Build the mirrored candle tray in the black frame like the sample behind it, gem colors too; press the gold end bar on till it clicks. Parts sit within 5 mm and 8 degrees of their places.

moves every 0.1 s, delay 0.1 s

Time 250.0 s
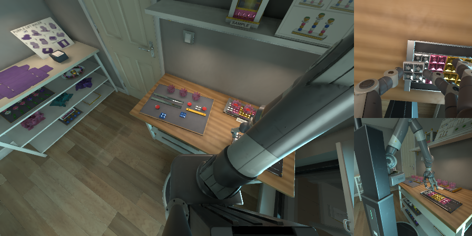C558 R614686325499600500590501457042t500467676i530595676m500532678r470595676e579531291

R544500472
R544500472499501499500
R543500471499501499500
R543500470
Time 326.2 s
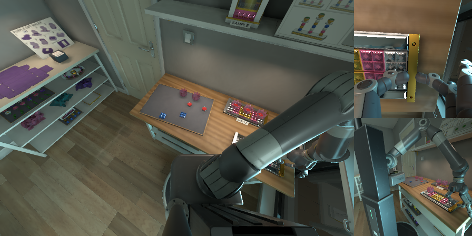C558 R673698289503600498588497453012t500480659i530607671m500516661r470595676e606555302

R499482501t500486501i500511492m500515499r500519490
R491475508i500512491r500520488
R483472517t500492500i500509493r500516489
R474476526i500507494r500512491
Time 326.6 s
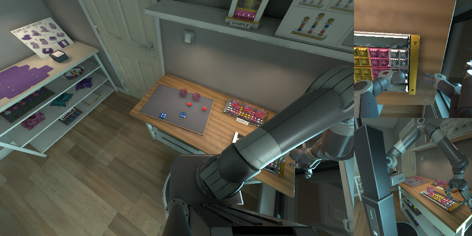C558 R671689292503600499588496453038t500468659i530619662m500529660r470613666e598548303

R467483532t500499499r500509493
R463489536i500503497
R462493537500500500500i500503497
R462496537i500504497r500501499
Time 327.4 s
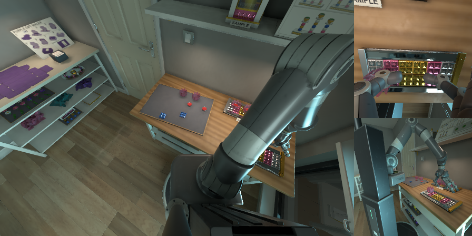C558 R639681323504600498588496453042t500466658i530624657m500531660r470624657e570537312

R462500536
R462500537500500500500
R462500538
R462500537
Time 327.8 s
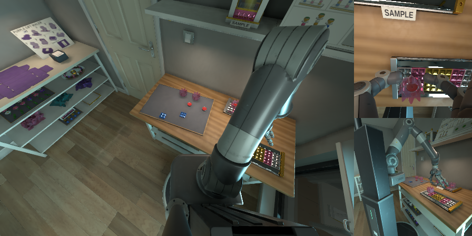C558 R621681339505600498588495453042t500466658i530625657m500531660r470624657e558537317

R462500537
R462500537
R462500537
R462500538
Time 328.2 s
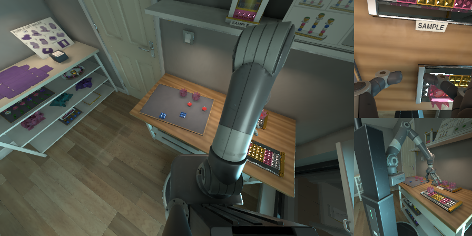C558 R604681356504600498588495453042t500466658i530625657m500531660r470624657e546538321

R462500537
R462500537
R462500537500500500500
R462500537
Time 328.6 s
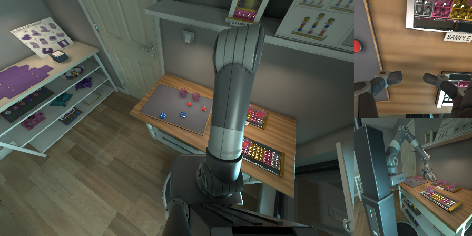C558 R587681373504600498588495453042t500466658i530625657m500531660r470624657e535542325

R462501537
R462504537
R464508536
R469514530
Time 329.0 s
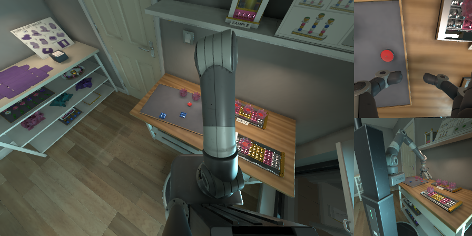C558 R570682389505600497588495453042t500466658i530625657m500531660r470624657e525548330

R476518523
R486519514
R494517506
R499509502
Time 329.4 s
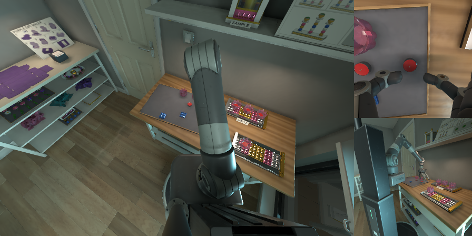C558 R560690398505600497588495453042t500466658i530625657m500531660r470624657e522555336

hold
hold
R500500499
R500502499
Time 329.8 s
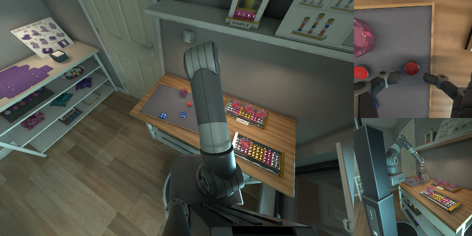C558 R560692398504600498588495453042t500466658i530625657m500531660r470624657e522555336

R499509500
R499517500
R499519500
R501516499
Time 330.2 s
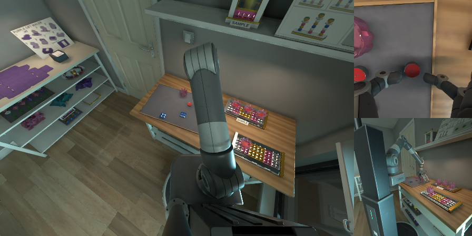C558 R560697398504600498588495453042t500466658i530625657m500531660r470624657e522559339

R501508500500500500500
R500502500
hold
hold
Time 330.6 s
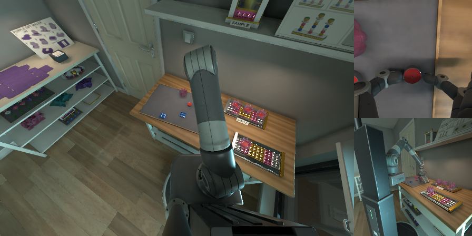C558 R560700398504600498588495453042t500466658i530625657m500531660r470624657e522560340

Rt500505500m500496500
Rt500506500m500495500
hold
Rt500504500m500495500
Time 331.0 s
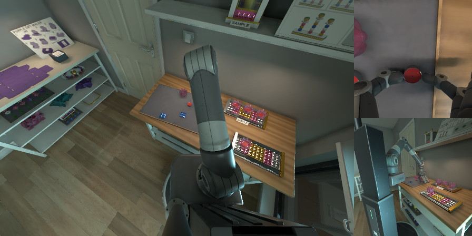C558 R560700398504600498588495453034t500470658i530625657m500528660r470624657e522560340

Rt500499500m500495500
Rt500499499i500499501m500498499r500499501
Rt500501498i500494505m500496498r500494505
Ri500493506m500497498r500493506
